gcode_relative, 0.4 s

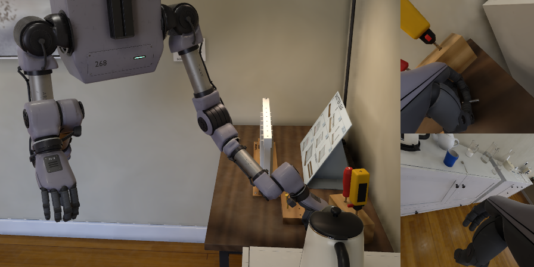R 369 -288 306, -13 -5 -99, 99 -1 -13, 44, tips 15 17 124, 23 76 125, 5 77 126, -13 77 121, -34 76 109. L 463 461 -4, 0 0 -100, -62 -79 0, 0, tips 16 -38 107, 21 -51 108, 5 -44 72, -11 -40 64, -27 -38 57. Base. Camera 1323 -488 853, -79 48 -37, 53 85 -3

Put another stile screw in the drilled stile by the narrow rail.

T1 G91 G1 X0.0 Y0.0 Z0.0 A0.0 B0.0 C0.0 S44.0
T2 G91 G1 X-0.1 Y-0.3 Z25.3 A0.0 B0.0 C0.0 S0.4
T2 M100 (thumb) -1.0 2.6 0.7
T2 M100 (index) 0.0 -0.3 1.1
T2 M100 (middle) 0.0 -0.1 -2.8
T2 M100 (ring) -0.1 -1.0 -2.1
T2 M100 (little) 0.0 -1.0 -1.4
